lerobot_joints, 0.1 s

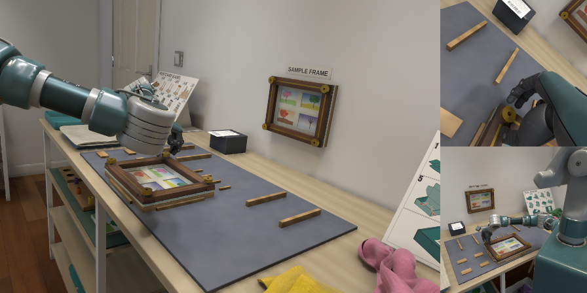R joints 61 53 -65 104 39 -81 71, 596 -233 868, 1 1 -100, 92 -39 0, 37, tips 15 21 124, 24 73 126, 6 73 125, -10 41 66, -21 39 59. Torso joints 641. Base. Camera -231 -837 1188, 86 43 -27, 47 -88 10
{"j1.pos": 61.2, "j2.pos": 52.7, "j3.pos": -65.4, "j4.pos": 104.0, "j5.pos": 38.7, "j6.pos": -81.4, "j7.pos": 70.9, "grip.pos": 38, "thumb_x.pos": 14.6, "thumb_y.pos": 20.8, "thumb_z.pos": 123.8, "index_x.pos": 23.8, "index_y.pos": 72.7, "index_z.pos": 125.6, "middle_x.pos": 5.8, "middle_y.pos": 72.7, "middle_z.pos": 125.0, "ring_x.pos": -9.9, "ring_y.pos": 40.6, "ring_z.pos": 65.8, "little_x.pos": -21.4, "little_y.pos": 38.8, "little_z.pos": 59.1, "t1.pos": 640.8, "forward.pos": 0.0, "left.pos": 0.0, "turn_left.pos": 0.0}

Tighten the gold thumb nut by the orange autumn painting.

{"j1.pos": 62.3, "j2.pos": 55.0, "j3.pos": -64.7, "j4.pos": 107.0, "j5.pos": 42.0, "j6.pos": -79.9, "j7.pos": 66.2, "grip.pos": 39, "thumb_x.pos": 14.7, "thumb_y.pos": 20.8, "thumb_z.pos": 123.9, "index_x.pos": 23.8, "index_y.pos": 72.6, "index_z.pos": 125.7, "middle_x.pos": 5.8, "middle_y.pos": 73.1, "middle_z.pos": 125.1, "ring_x.pos": -10.0, "ring_y.pos": 40.6, "ring_z.pos": 65.8, "little_x.pos": -21.2, "little_y.pos": 38.9, "little_z.pos": 59.3, "t1.pos": 641.0, "forward.pos": 0.0, "left.pos": 0.0, "turn_left.pos": 0.0}
